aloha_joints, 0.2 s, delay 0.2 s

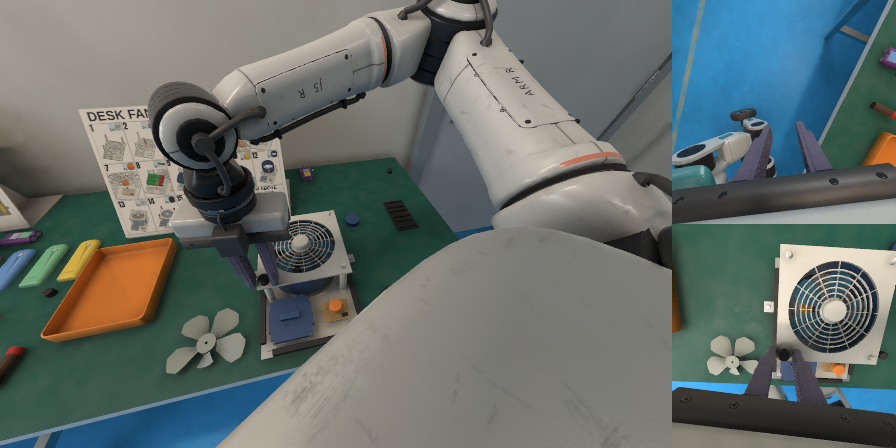R joints 114 31 -104 117 -72 80 -63, 364 -95 102, 0 0 -100, -58 -82 0, 28. L joints 107 80 -87 130 105 -103 -38, 316 327 135, -1 0 -100, 100 1 -1, 40. Torso joints 274. Base. Head -42 46. Camera 130 -54 444, 52 -46 -72, -67 -74 0
[1.864, 1.392, -1.519, 2.263, 1.834, -1.803, -0.662, 0.31, 1.992, 0.544, -1.817, 2.043, -1.255, 1.398, -1.098, 0.22, 0.274, 0.000, 0.000, 0.000, -0.733, 0.803]

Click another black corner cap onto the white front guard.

[1.864, 1.392, -1.519, 2.264, 1.834, -1.803, -0.661, 0.31, 2.030, 0.598, -1.787, 2.058, -1.210, 1.447, -1.129, 0.31, 0.274, 0.000, 0.000, 0.000, -0.731, 0.803]
